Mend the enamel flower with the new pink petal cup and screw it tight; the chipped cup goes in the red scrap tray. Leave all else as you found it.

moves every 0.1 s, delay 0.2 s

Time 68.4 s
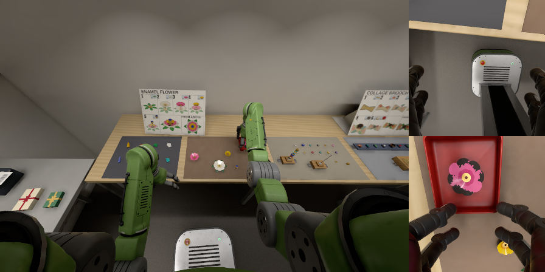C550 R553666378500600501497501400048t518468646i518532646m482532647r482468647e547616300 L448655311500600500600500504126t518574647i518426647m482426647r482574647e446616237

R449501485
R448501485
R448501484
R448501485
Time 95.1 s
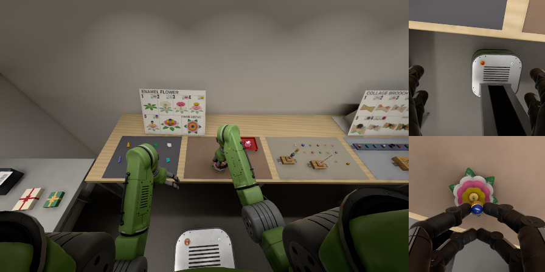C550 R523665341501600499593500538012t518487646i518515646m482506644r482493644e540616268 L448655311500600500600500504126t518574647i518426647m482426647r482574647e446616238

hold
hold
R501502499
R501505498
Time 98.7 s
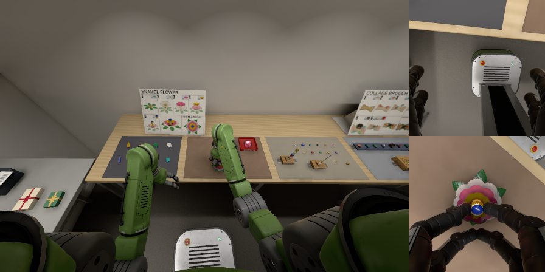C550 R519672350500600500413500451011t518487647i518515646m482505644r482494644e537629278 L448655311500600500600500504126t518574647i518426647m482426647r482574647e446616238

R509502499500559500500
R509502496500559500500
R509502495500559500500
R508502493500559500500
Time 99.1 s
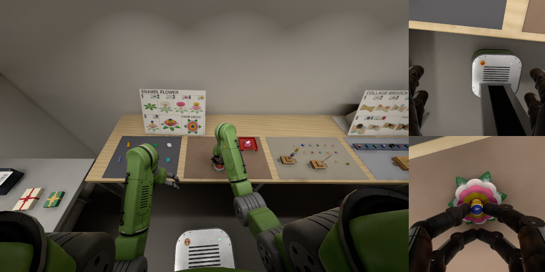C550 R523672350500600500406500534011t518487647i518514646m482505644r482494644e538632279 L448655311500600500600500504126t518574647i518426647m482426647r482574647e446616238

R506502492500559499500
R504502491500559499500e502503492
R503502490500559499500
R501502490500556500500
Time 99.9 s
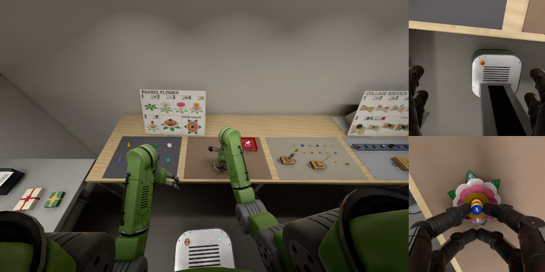C550 R525672344499600500537500593011t518487647i518514646m482505644r482494644e540637274 L448656311500600500600500504126t518574647i518426647m482426647r482574647e446616238

Rt500503499i500496499m500498499r500502499
Rt500499500i500500499m500501500r500499500
R500499499t500499500i500501500m500501500r500499500
Rt500498500i500501500m500502500r500498500
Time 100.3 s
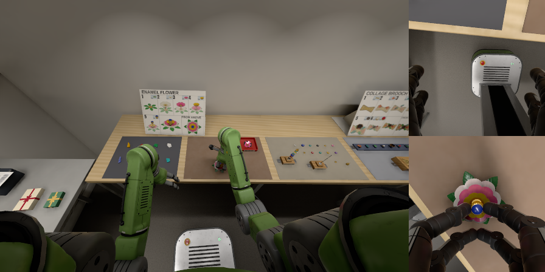C550 R525671343500600500546500589014t518486647i518516647m482506644r482493644e540637273 L448656311500600500600500504126t518574647i518426647m482426647r482574647e446616237

Rt500498500i500502500m500502500r500498500
Rt500496500i500504500m500504500r500496500
hold
Ri500501500m500507501r500494501
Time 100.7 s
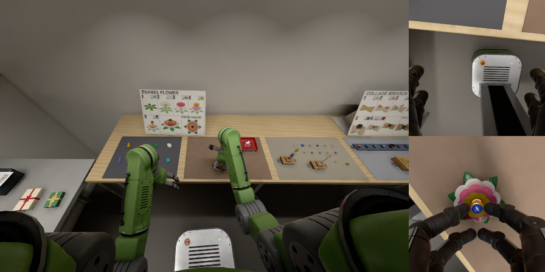C550 R525671344500600500546500589018t518484647i518517646m482508644r482491644e540637273 L448656311500600500600500504126t518574647i518426647m482426647r482574647e446616237

Ri500499500m500507502r500494502
R500499499500498500500r500495502
R501499501500489500500t500501499m500504501r500496501
R502499503500477500500
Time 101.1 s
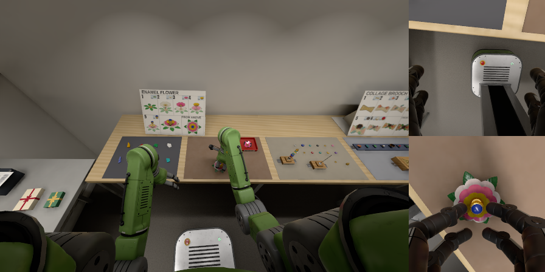C550 R525671344500600500545500589022t518481647i518519646m482516646r482484646e540636273 L448656311500600500600500504126t518574647i518426647m482426647r482574647e446616237

R502498505500462500500
R500498507500449501500
R499499508500444500500
R497499507500442500500
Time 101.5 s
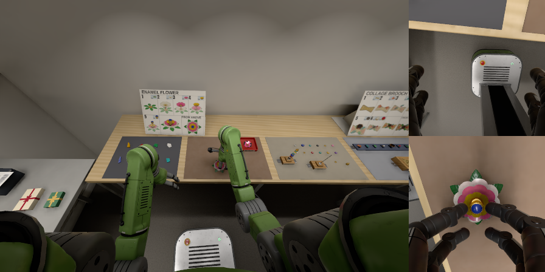C550 R526671346500600500494500600021t518482646i518519646m482518646r482482646e540635275 L448656311500600500600500504126t518574647i518426647m482426647r482574647e446616237

R495499506500442500500
R494499505501442500500
R493499504501442501500
R492499503500442500500
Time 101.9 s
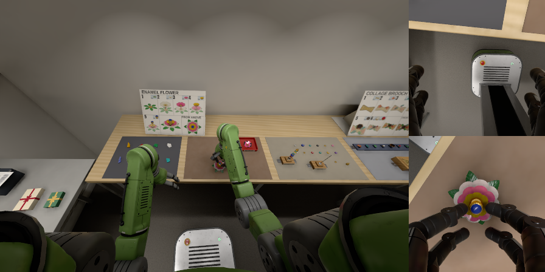C550 R524671349500600500420501560021t518482646i518519646m482518646r482482646e539632277 L448656311500600500600500504126t518574647i518426647m482426647r482574647e446616237

R492499501500442500500
R491499498500442500500
R491499496500442500500
R493499495500442500500
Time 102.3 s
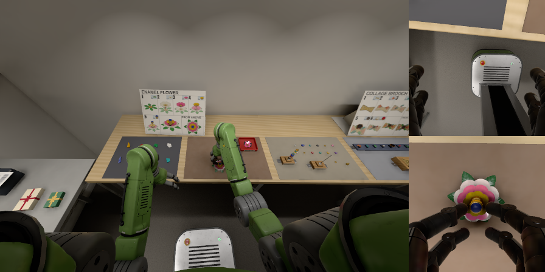C550 R521671350500600500401500489021t518482646i518519646m482518646r482482646e538629278 L448656311500600500600500504126t518574647i518426647m482426647r482574647e446616237

R494500493500442501500
R495499492500442501500
R496499491500442500500
R498499490500442500500
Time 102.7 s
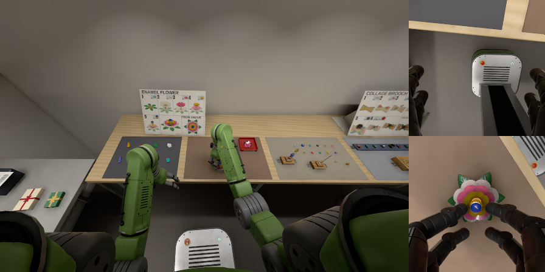C550 R518671348500600500444500417021t518482646i518519646m482518646r482482646e537627277 L448656311500600500600500504126t518574647i518426647m482426647r482574647e446616237

R501500490500442500500
R502500490500442500500
R504499491500442500500
R506499492500442501500
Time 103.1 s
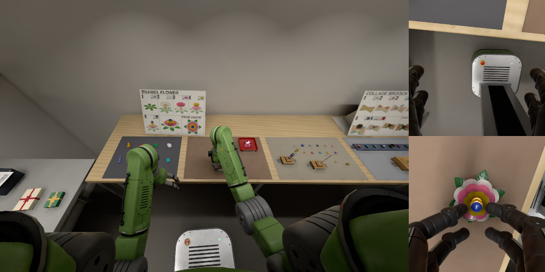C550 R517671344501600500537499407021t518482646i518519646m482518646r482482646e538623272 L448656311500600500600500504126t518574647i518426647m482426647r482574647e446616237

R508500494500442501500
R508500495500442500500
R509499497500442500500
R509500498500444500500
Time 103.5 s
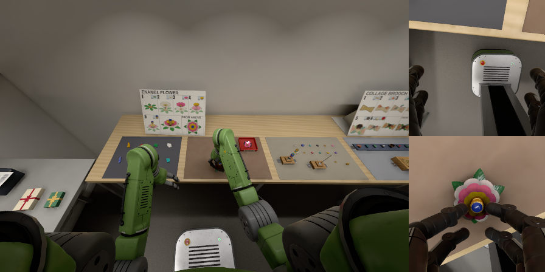C550 R520671341500600500595500468021t518482646i518519646m482518646r482482646e540620268 L448656311500600500600500504126t518574647i518426647m482426647r482574647e446616238

R507501500500455500500
R505501500500469500500
R503500500500484500500
Re501483497
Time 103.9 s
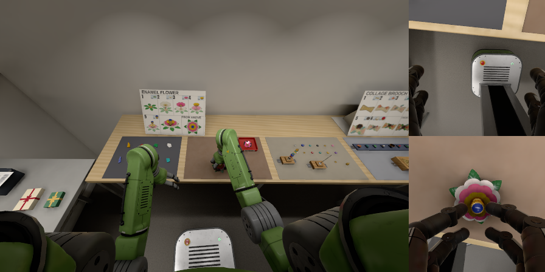C550 R523671341500600500596500530021t518482646i518519646m482518646r482482646e540618267 L448656311500600500600500504126t518574647i518426647m482426647r482574647e446616238

R500499499501499500500
hold
hold
R501499500
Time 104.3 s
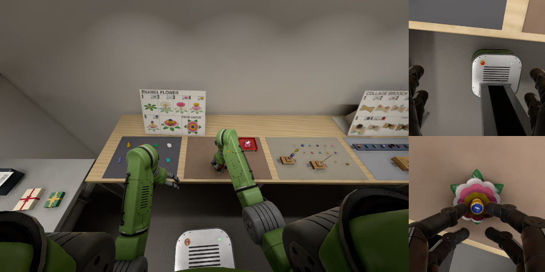C550 R523671341500600500592500539021t518482646i518519646m482518646r482482646e541615267 L448656311500600500600500504126t518574647i518426647m482426647r482574647e446616238

R501498500500501500500t500502500i500498500m500498500r500502500
Rt500504500i500495500m500496500r500504500
hold
Rt500504500i500495500m500496500r500504500
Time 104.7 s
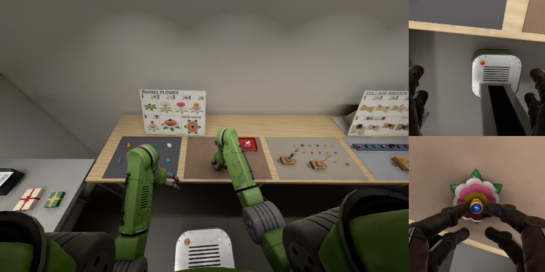C550 R523671342500600500593500538019t518483646i518518646m482517646r482483646e541615267 L448656311500600500600500504126t518574647i518426647m482426647r482574647e446616238

Rt500499500i500495500m500496500r500504500
Ri500500499m500496500r500504500
Rt500501500i500498499m500499500r500499500
Rt500506498i500493497m500496498r500504498
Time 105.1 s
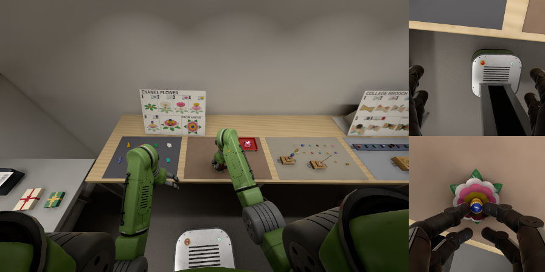C550 R523671342500600500593500538014t518484647i518514647m482512646r482488646e541615267 L448656311500600500600500504126t518574647i518426647m482426647r482574647e446616238

R500500499t500507498i500490497m500494497r500506497
R501501499i500491497
R500503499500502500500t500506498
R499503498500511500500
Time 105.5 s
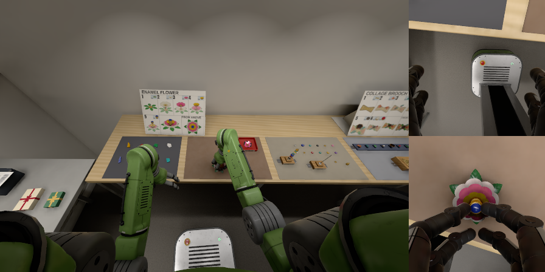C550 R523671342500600500593500538011t518486646i518512646m482508644r482492644e541615267 L448656311500600500600500504126t518574647i518426647m482426647r482574647e446616238

R497503498500522500500
R494503498499538500500
R492502499499552500500
R492503501499558500500
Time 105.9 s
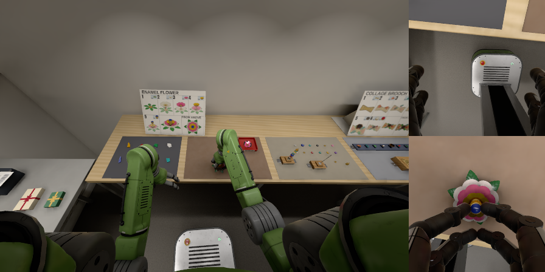C550 R522671342500600501599500515011t518486646i518512646m482507644r482493644e540616267 L448656311500600500600500504126t518574647i518426647m482426647r482574647e446616238

R492503502500558500500
R493502504500559500500
R494502506499559500500
R495503507499559500500
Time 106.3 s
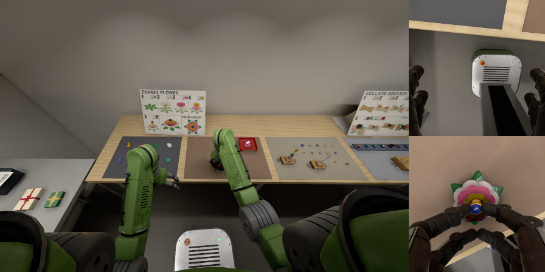C550 R519671343500600501578500437011t518486646i518513646m482507644r482493644e539620269 L448656311500600500600500504126t518574647i518426647m482426647r482574647e446616238

R497503508500559500500
R499502508500559500500
R501502508500559501500
R503502508500559501500
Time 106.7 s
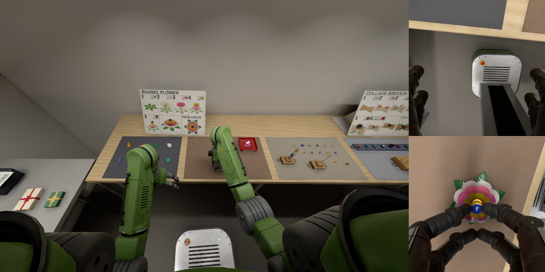C550 R517671346501600500491500400011t518487646i518513646m482507644r482493644e538624274 L448656311500600500600500504126t518574647i518426647m482426647r482574647e446616238

R505502507500558500500
R507503506500559500500
R508503505500559500500
R509502503500559500500
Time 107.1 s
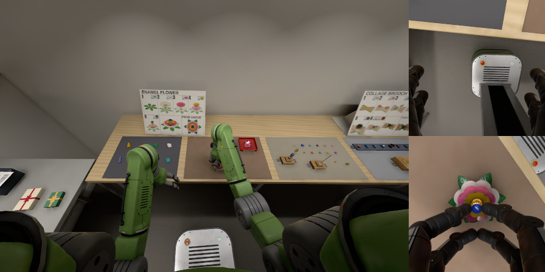C550 R519671350500600500418500442011t518487646i518513646m482507644r482493644e538627277 L448656311500600500600500504126t518574647i518426647m482426647r482574647e446616238

R510502501500559500500
R510502499500559500500
R510503497500559500500
R509502495500558500500
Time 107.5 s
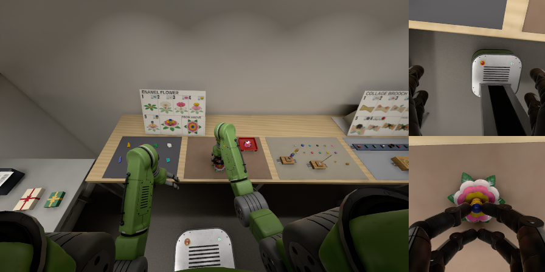C550 R523671350500600499403500525011t518487646i518513646m482507644r482493644e539629278 L448656311500600500600500504126t518574647i518426647m482426647r482574647e446616238

R508502494500558499500
R507503492500559499500
R505502491500559499500
R503502490500559499500
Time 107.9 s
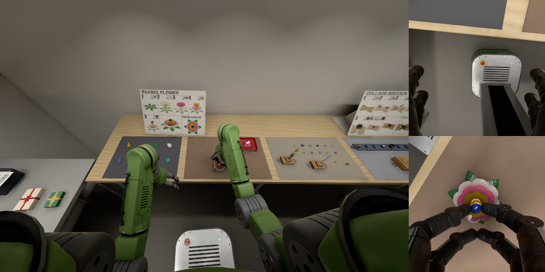C550 R526671348500600500456500590011t518486646i518513646m482507644r482493644e540633277 L448656311500600500600500504126t518574647i518426647m482426647r482574647e446616238

R502503490500557500500
R501503491500546500500
R500502494500532499500
R500501496499517499500
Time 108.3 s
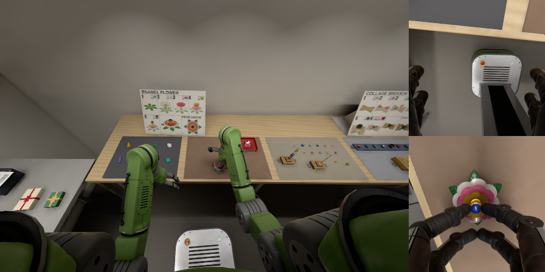C550 R526671345499600500527500596011t518486646i518513646m482507644r482493644e540635274 L448656311500600500600500504126t518574647i518426647m482426647r482574647e446616238

R501499497t500504499i500494498r500501500
Rt500501500i500498500m500499500
R501500499500500500500t500499500i500501500m500501500r500499500
Rt500498500i500502500m500502500
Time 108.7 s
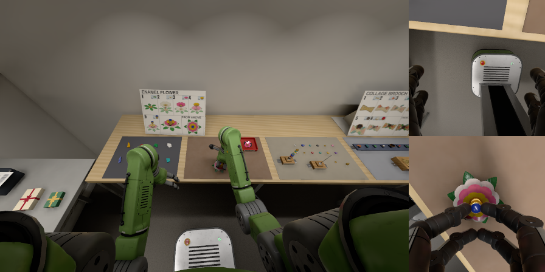C550 R526671344500600500546500589010t518486646i518512646m482507644r482493644e540636273 L448656311500600500600500504126t518574647i518426647m482426647r482574647e446616238

Rt500498500i500503500m500503500r500498500
Rt500497500i500503500m500503500r500497500
R500500499t500497500i500503500m500503500r500497500
Rt500498500m500504501r500496501
R500499499500499500500i500502500m500506501r500494501
R501499500500490500500m500506502r500494502
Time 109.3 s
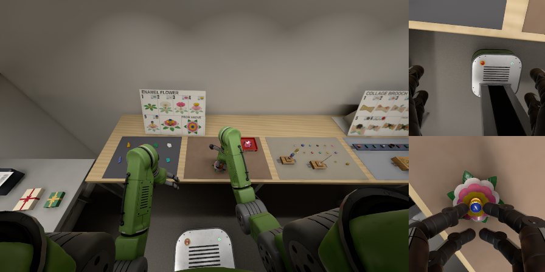C550 R526671344500600500546500589018t518482646i518516646m482510644r482490644e540636273 L448656311500600500600500504126t518574647i518426647m482426647r482574647e446616237

R501499502500477500500r500495502
R501498505500461500500m500503501
R501498507500449500500r500498501
R499498508500443500500
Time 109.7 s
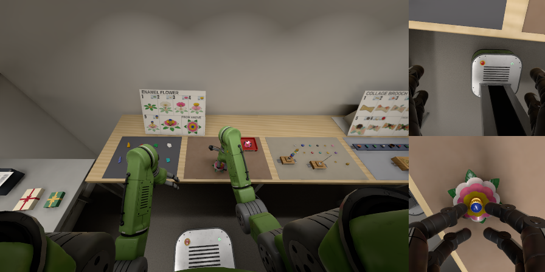C550 R526671345500600500524500597020t518481647i518518646m482517646r482483646e540635274 L448656311500600500600500504126t518574647i518426647m482426647r482574647e446616238

R497499508500442500500
R495499507500442501500
R494499505500442501500
R493500503501442500500
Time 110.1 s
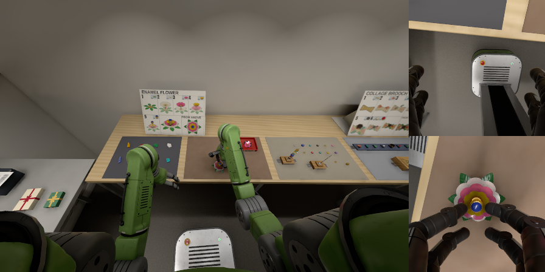C550 R525671348500600499444501583020t518481647i518518646m482518646r482482647e539631277 L448656311500600500600500504126t518574647i518426647m482426647r482574647e446616237

R492500502501442500500
R491499500500442500500
R491499499500442500500
R492499497500442500500
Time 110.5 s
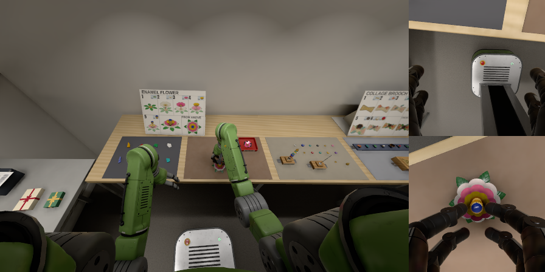C550 R522671350500600500401500511020t518481647i518518646m482518646r482482647e538628278 L448656311500600500600500504126t518574647i518426647m482426647r482574647e446616237

R492499495500442501500
R494499492500442501500
R495499491500442500500
R497500491500443500500
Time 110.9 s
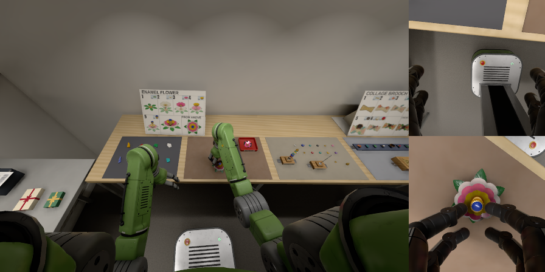C550 R519670349500600500420500439020t518481647i518518646m482518646r482482647e537626277 L448656311500600500600500504126t518574647i518426647m482426647r482574647e446616237

R498500491500442500500
R500500490500442500500
R502499490500442500500
R504499491500442501500
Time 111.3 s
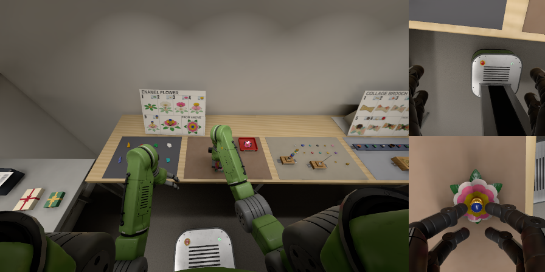C550 R517670346500600500505500400020t518481647i518518646m482518646r482482647e538623273 L448656311500600500600500504126t518574647i518426647m482426647r482574647e446616238

R506499492500442501500
R508500493500442500500
R509500495500442500500
R509500497500442500500
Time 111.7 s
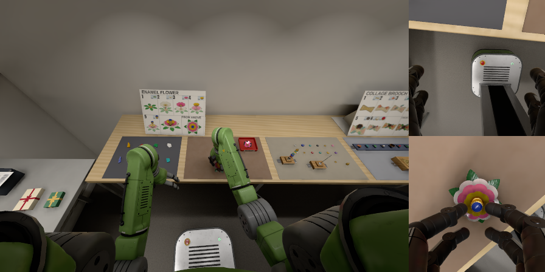C550 R519670342500600500579500439020t518481647i518518646m482518646r482482647e539620269 L448656311500600500600500504126t518574647i518426647m482426647r482574647e446616238

R509500499500444500500
R507500500500455500500
R505500500500469500500
R503500500500484500500
